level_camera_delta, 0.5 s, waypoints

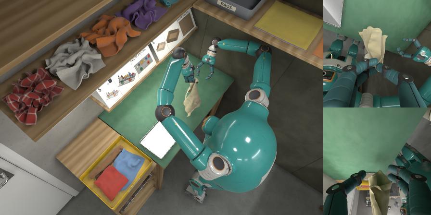R 303 1234 990, -27 80 -53, 89 0 -46, 49, tips 0 -34 146, 12 33 147, -12 32 147. L 191 1034 809, 40 91 10, 24 -20 95, 0, tips 0 6 143, 12 -6 145, -12 -6 145. Base. Camera 1422, 1 86 51, 100 -1 0

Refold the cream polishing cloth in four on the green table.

R496489481494495503501t500500500i500500500m500500500 L499503488501526500500t500487493i500511495m500510495 B500500500
